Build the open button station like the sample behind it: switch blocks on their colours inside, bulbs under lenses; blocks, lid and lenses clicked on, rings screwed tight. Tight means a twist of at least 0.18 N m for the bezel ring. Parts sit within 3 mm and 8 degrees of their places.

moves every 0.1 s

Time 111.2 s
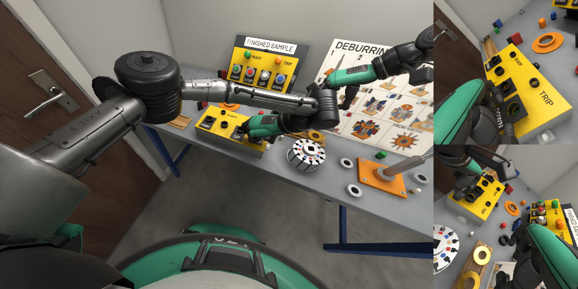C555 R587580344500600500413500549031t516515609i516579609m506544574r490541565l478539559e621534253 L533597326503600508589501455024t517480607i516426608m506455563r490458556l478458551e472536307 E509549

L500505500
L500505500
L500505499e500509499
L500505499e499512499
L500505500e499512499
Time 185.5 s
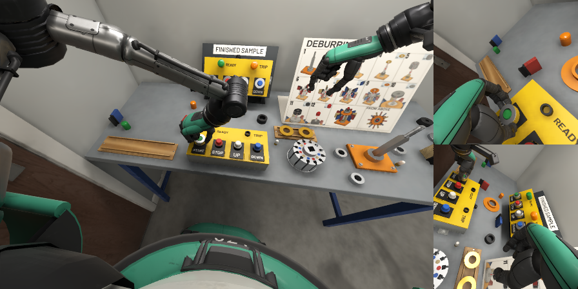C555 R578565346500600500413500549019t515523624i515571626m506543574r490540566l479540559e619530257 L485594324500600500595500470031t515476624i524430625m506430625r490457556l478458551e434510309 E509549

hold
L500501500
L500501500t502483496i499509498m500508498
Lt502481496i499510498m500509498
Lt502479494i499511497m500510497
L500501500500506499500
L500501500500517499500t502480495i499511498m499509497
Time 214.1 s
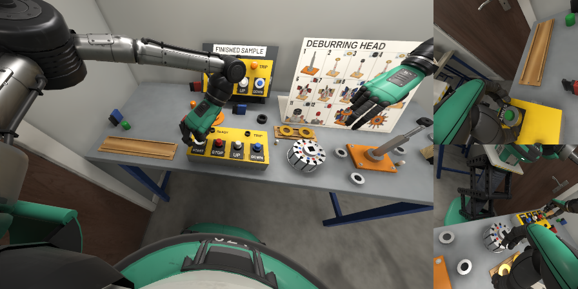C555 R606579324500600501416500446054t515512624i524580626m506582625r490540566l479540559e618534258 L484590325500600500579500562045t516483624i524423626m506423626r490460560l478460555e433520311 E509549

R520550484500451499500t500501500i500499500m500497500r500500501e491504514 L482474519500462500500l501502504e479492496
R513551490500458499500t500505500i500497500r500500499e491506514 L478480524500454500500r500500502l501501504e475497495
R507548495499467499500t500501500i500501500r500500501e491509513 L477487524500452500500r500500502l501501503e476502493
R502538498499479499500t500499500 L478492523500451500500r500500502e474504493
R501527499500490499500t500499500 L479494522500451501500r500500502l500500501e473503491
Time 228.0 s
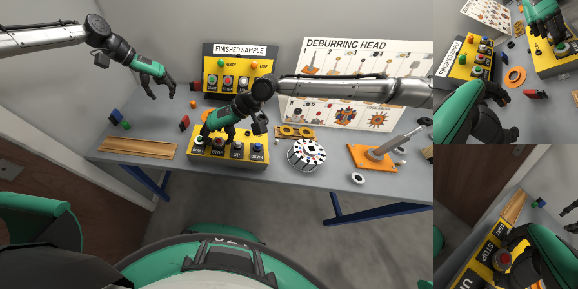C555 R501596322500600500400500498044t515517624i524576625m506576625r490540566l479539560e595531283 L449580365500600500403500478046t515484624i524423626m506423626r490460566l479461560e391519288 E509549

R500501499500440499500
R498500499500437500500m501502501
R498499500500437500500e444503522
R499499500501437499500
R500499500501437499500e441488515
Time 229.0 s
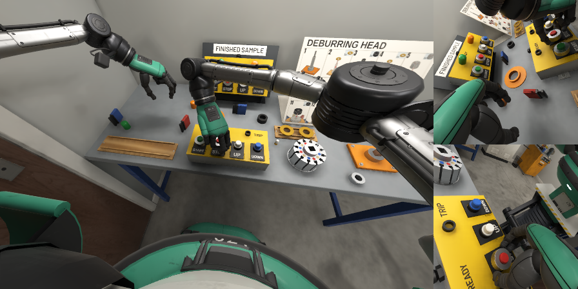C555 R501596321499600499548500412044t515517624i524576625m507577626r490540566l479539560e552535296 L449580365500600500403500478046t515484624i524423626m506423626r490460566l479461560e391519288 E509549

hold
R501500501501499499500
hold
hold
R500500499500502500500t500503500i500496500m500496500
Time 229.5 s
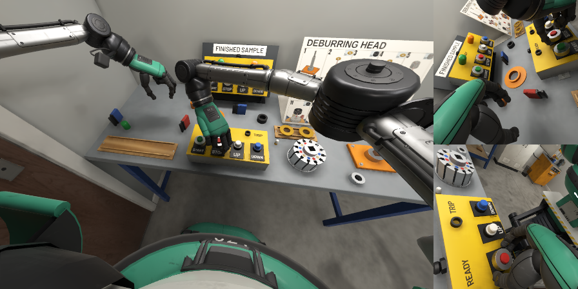C555 R501596322500600500553500415044t515517624i524576625m507577626r490540566l479539560e551535296 L449580365500600500403500478046t515484624i524423626m506423626r490460566l479461560e391519288 E509549

R500500499500503500500t500505500i500495500m500494500
R500500500500504500500i500495500
R500500500501506500500t500504500i500495500m500495500
R500500500500515500500t500504500e506500500
R500500500500526500500t500504499i499497499m499497499
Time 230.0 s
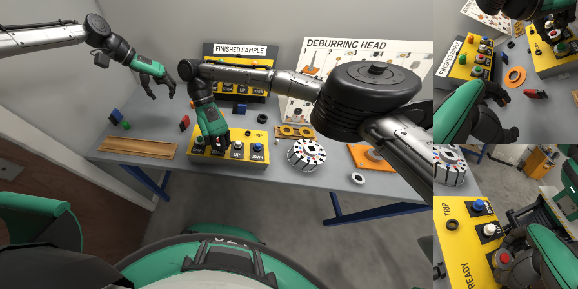C555 R501596321500600500543500410033t515521624i524570626m507570626r490540566l479539560e552535296 L449580365500600500403500478046t515484624i524423626m506423626r490460566l479461560e391519288 E509549

R501500501500541500500t501512497i499494498m499494497r500501498l501501498
R501500500500552501500t503520495i498491497m499491496r500500497e537508497
R501500500500559501500t503520495i499490498m500491497l501500497
R501500500500560501500t503520495i499490498m500490497r500500497l500500497e553505491
R501500500500561501500r500500497
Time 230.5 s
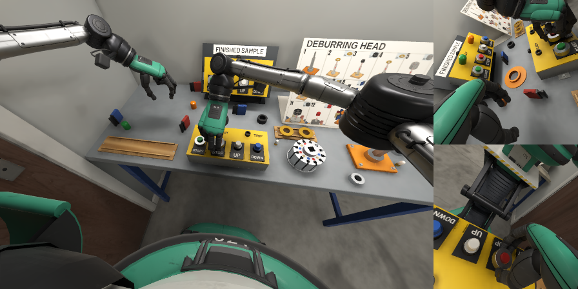C555 R501597322501600501460501408030t514524624i524569625m506568625r490540563l479539557e569539294 L449580365500600500403500478046t515484624i524423626m506423626r490460566l479461560e391519288 E509549

R501500500500561501500r500500497l500500498e557501482
R501500500500560501500r500500497l501501498
R501500499500559501500e548490478
R501500499500555501500t504518496m500492498r500501497l500501498
R501500499500550501500t504517496i498491498l500500498
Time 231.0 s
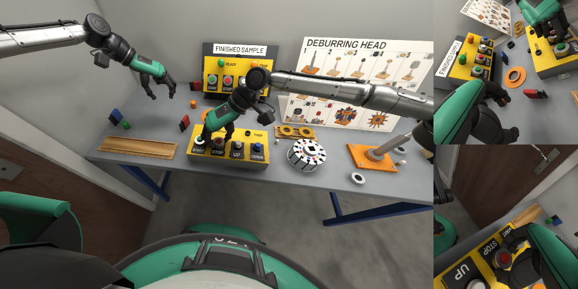C555 R501596322501600500401501486030t514524624i524569625m506568625r491540559l479540553e593536284 L449580365500600500403500478046t515484624i524423626m506423626r490460566l479461560e391519288 E509549

R500500499500546501500t504516496l500500498
R500501498500543500500t503514497i498492499m500493498r499501498l500501499
R500501498500542500500t503513497l500501499
R500500498501543500500i499493498m500494498r499501499
R500500498501545500500t503511498i500494498m500495498r500502499l500501499
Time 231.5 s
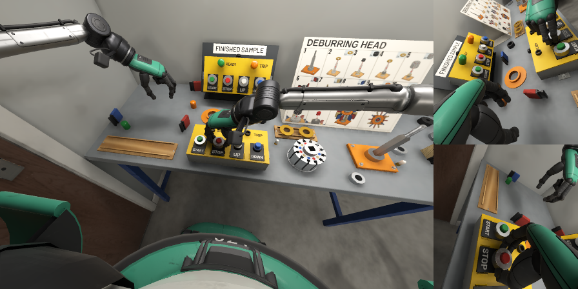C555 R501596322500600499418501558030t514524624i523569626m506568625r490542556l478541551e599528281 L449580365500600500403500478046t515484624i524423626m506423626r490460566l479461560e391519288 E509549

R499500498501548500500t502509498i500495498m500496498
R499500499500553500500i499494499m500495498
R499499499500557500500t503513497i499492498m500493498
R499499499501560500500t503518496i498490498m499491497e456514523
R499499499501560499500t504520495i499489497m499490497
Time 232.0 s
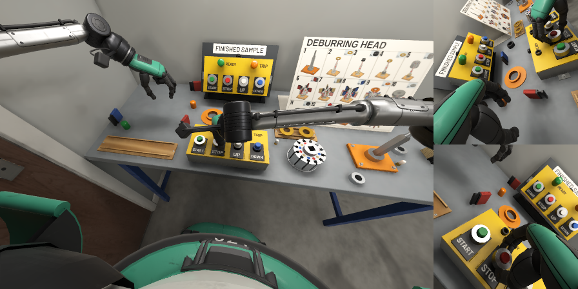C555 R501596321499600499496501600030t514523624i524569625m506568625r490543555l478542550e587535288 L449580365500600500403500478046t515484624i524423626m506423626r490460566l479461560e391519288 E509549

R499499499500560499500e446516518
R499499499499560499500e445505515
R498499499500561499500t503518496i498490498e447487513
R498499499500560499500t503517496m500492498e448474511
R499499499500560499500i498491498e456481506
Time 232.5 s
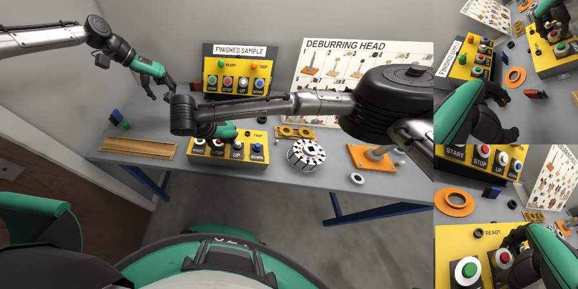C555 R501597322499600500584501554030t515524624i523569625m506568625r490543555l478542550e562534295 L449580365500600500403500478046t515484624i524423626m506423626r490460566l479461560e391519288 E509549

R499499500499557499500t503515497i499491498m500493498e465490502
R499499500499538499500t502513497i499492498
Rt502512497m500494498
Rt502511498i499493499
Rt502510498m501495499
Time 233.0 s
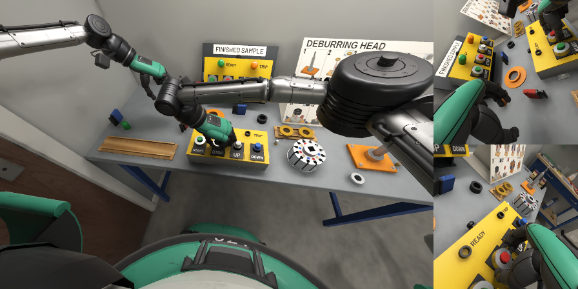C555 R501597321500600500600500503030t515523624i523570625m506568625r490543555l478542550e553533296 L449580365500600500403500478046t515484624i524423626m506423626r490460566l479461560e391519288 E509549

R500499500500500500500t502507499i500495499m501497499
Rt501504499i500497499m500498499
R500499500500498500500t500501500i500500499m499500500
R500499500500495500500t500499500i499501500m499501500
R500499500500491500500t500499500i499502500m500501500
R500499500500478500500t500498500i500502500m500502500e510498500
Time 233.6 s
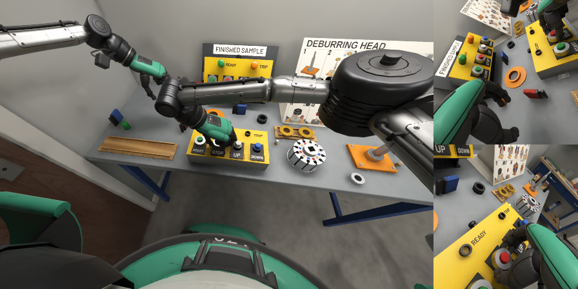C555 R501596321500600500600500509034t515521624i523571625m505570626r490543555l478542550e554532296 L449580365500600500403500478046t515484624i524423626m506423626r490460566l479461560e391519288 E509549

R500499500500459500500t500497500i500503500m500503500
R500500500501444500500t500495500i500505500m500508500r500498504l500498503
R500500500501438500500t500496500i500504500m501508499l500499503e537476496
R500500500501438500500t500498500m501505499r500498507l501498506
R501499500500438499500m501500500r500500504l500499503e546478489
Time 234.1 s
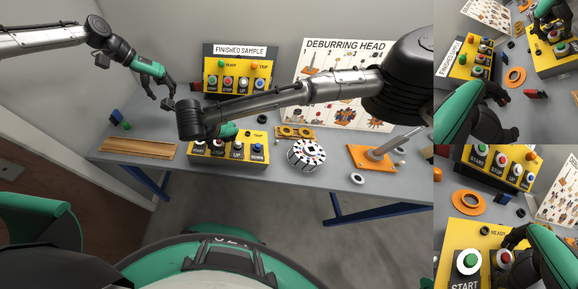C555 R501597322500600500555500583045t515517624i523577625m506578625r490541560l478541554e568524294 L449580365500600500403500478046t515484624i524423626m506423626r490460566l479461560e391519288 E509549

R501500499500438499500r500500503l501498503
R501500500500438500500r500500502l501499503e550485480
R500500500500438500500r500500502
R501500500500439500500r500500502e538486478
R501500500500445501500r500500502l500500501
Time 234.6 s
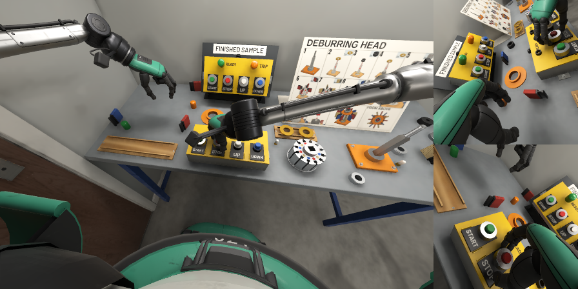C555 R501597321502600500453501588045t515517624i523577625m507577626r490541564l479539558e590517285 L449580365500600500403500478046t515484624i524423626m506423626r490460566l479461560e391519288 E509549

R500499501500456501500l500500501
R500500501499466501500r500499501
R500500502499470500500
R500500502500470500500
R499500502501469500500e509529501
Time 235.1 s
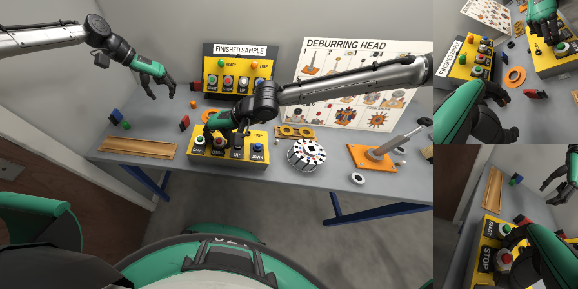C555 R501597321501600500410501543045t515517624i523577625m507577626r490540566l479539559e593512283 L449580365500600500403500478046t515484624i524423626m506423626r490460566l479461560e391519288 E509549

R500500501500467501500e512550501
R501500500500467501500e506556502
R501500498500460500500e494551505
R500501498500450499500m500502500
R499500499500440499500m500503500
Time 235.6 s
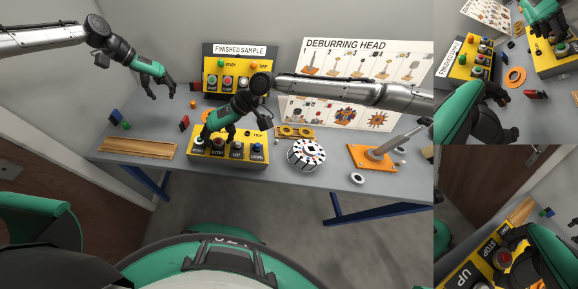C555 R501597322500600500402500480044t515517624i523577625m506575625r490540566l479539559e592535285 L449580365500600500403500478046t515484624i524423626m506423626r490460566l479461560e391519288 E509549

R498500499500437499500
R499500500500436499500m500501500e444503522
R499500499500436499500e440494520
R500498500501436499500e441488515
R500498499501437499500
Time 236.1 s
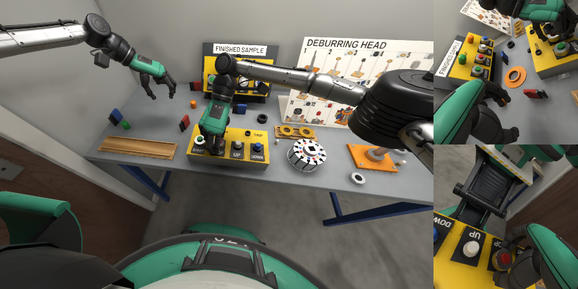C555 R501597321499600500472500404045t515517624i523577625m506578625r490540566l479539559e567537294 L449580365500600500403500478046t515484624i524423626m506423626r490460566l479461560e391519288 E509549

R500498500501437498500
R500500500501437498500m500499500
R500499500501449498500
R501499500501472498500
hold
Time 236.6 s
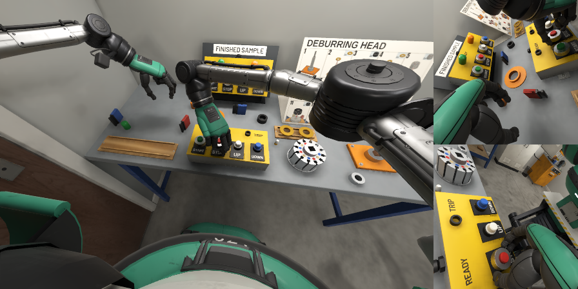C555 R501596321499600499556500417045t515517624i523577625m506577625r490540566l479539559e551535296 L449580365500600500403500478046t515484624i524423626m506423626r490460566l479461560e391519288 E509549

hold
hold
hold
hold
R500499500501501500500t500505500i500495500m500495500
R500499500501503500500
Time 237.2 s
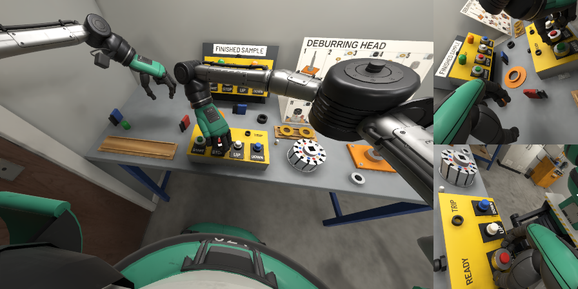C555 R501596322500600500556500417040t515519624i523575625m506574625r490540566l479539559e551535296 L449580365500600500403500478046t515484624i524423626m506423626r490460566l479461560e391519288 E509549

R500500500500504500500t500505500i500495500m500495500
R500500500500506500500t500504500i500495500m500496500
R500500500500515500500t500501500i500499500m500499500e505500500
R500500500500526500500t501508498i500497499m500497499r500500499l500501499
R501500500500541500500t502516496i499494498m500494497r500500497l500500497
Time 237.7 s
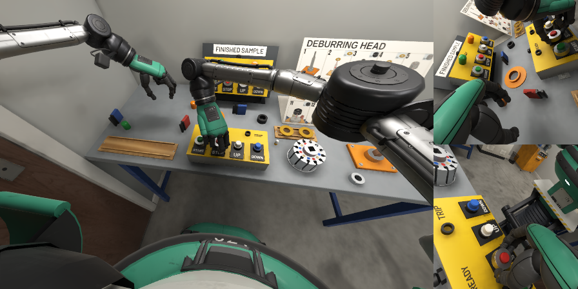C555 R501596322500600501532500405033t514523624i524571625m506570625r490540565l479539559e553535296 L449580365500600500403500478046t515484624i524423626m506423626r490460566l479461560e391519288 E509549

R501501500500553501500t503521495i499491498m500491497l501500497e535508499
R501500500500559501500t503519495r500500497l501500497
R501500500499561501500t503520495i499490498m500491498r500500497l501501497e553506491
R501500499499561501500
R501500499500561501500r500500497l500500498e558501482
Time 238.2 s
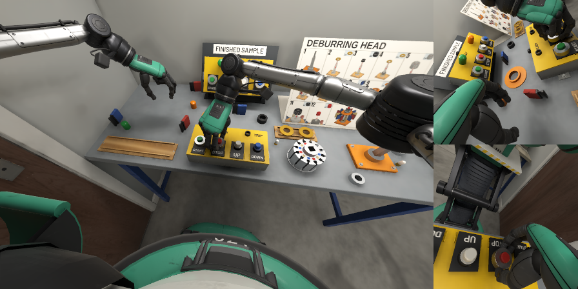C555 R501597322501600500436501423030t514524624i524570625m506569625r490540561l479540554e574539293 L449580365500600500403500478046t515484624i524423626m506423626r490460566l479461560e391519288 E509549

R501501499500561501500r500500497l500500498
R501501499500560501500e549491478
R501501499500556501500
R500501498500552501500r499501498l500501499
R500501498500548501500
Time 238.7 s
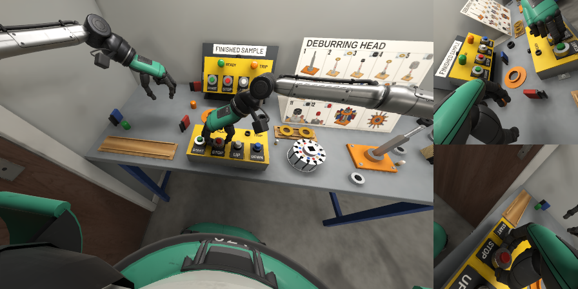C555 R501597322501600500400501509030t514524624i524569625m506569625r490540557l479540552e595534283 L449580365500600500403500478046t515484624i524423626m506423626r490460566l479461560e391519288 E509549

R500501498500544501500
R500501498500541500500t504520495r500502499l500501499
R499501498500541500500
R499501498501543500500
R499500498501546500500
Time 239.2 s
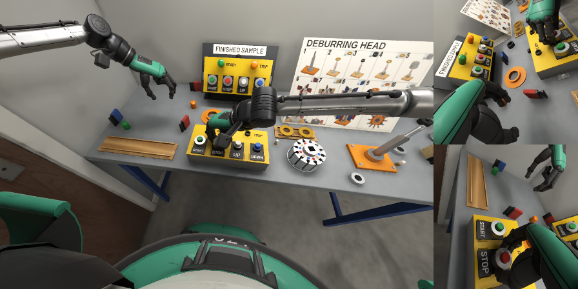C555 R501597322500600500432501573030t514524624i524570625m506569625r490542556l478542551e598528281 L449580365500600500403500478046t515484624i524423626m506423626r490460566l479461560e391519288 E509549

R499500499501552500500
R498500499500557500500
R498499499501560500500e457514523
R498499500501561500500t504518495i499491498r500501499
R498499500501561500500e446516519
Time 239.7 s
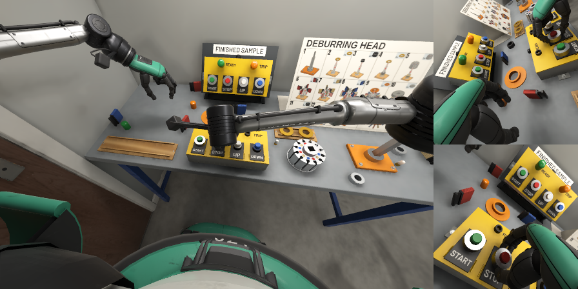C555 R501597322499600500524500597030t514524624i524569625m506569625r490543556l478542551e583536290 L449580365500600500403500478046t515484624i524423626m506423626r490460566l479461560e391519288 E509549

R498499500500561499500m499492497e446508516
R498500500499561499500i499492498e445488514
R498500500499561499500e448475511
R499499500500561499500t505519495i499491498e455481506
R499499500500558499500t505520495i499490498m500491497e464493502
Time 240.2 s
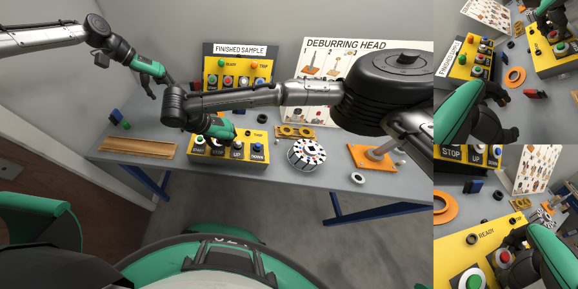C555 R501597321500600500596500528030t515524624i524570625m505569625r490543556l478542551e558532296 L449580365500600500403500478046t515484624i524423626m506423626r490460566l479461560e391519288 E509549

R499499500500540499500t504520495
R500499501500518500500
R500499501
R500499501500500500500
Rt503518496m501492498
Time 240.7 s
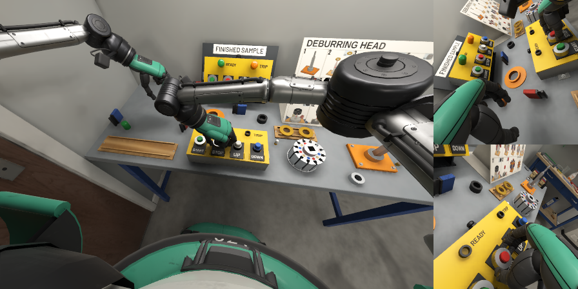C555 R501597321500600500600500503030t515524624i524570625m505569625r490543556l478542551e553533296 L449580365500600500403500478046t515484624i524423626m506423626r490460566l479461560e391519288 E509549

Rt502510498i499495499m500496499
R500499501500498500500t500501500i500499500m500499500
R500499501500495500500t500499500i500501500m499500500e501494500
R500499500500491500500t500499500i500502500m500501500e503495500
R500499500500480500500t500498500i500502500m500502500e509499500
R500500500500460500500t500498500i500503500m500503500
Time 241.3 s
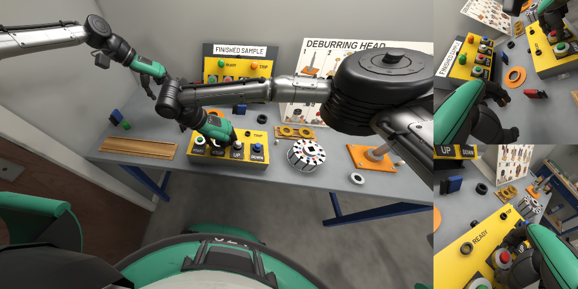C555 R501597322500600500599500516034t515522624i524572626m505571625r490543556l478542551e555532296 L449580365500600500403500478046t515484624i524423626m506423626r490460566l479461560e391519288 E509549

R500500500501445500500t500495500i500504500m500506500r500499502l500499502
R501499500501438499500i500504500m501505500r500498506l501498505
R501499500501438499500r500498504l500499504e542476493
R500500500500438499500r500497504
R500500500500438500500r500498504l500500502e548481485
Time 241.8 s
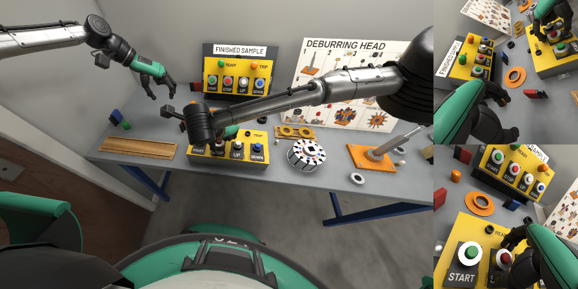C555 R501597322500600500538500592044t515517624i524577626m506577625r490541561l478540555e572523294 L449580365500600500403500478046t515484624i524423626m506423626r490460566l479461560e391519288 E509549

R500500500500438500500
R501500500500438500500l500500503e547488478
R501500500500439500500r500500502l500500502
R501500500500444500500e527485482
R500500500500455501500r500501502l501499502
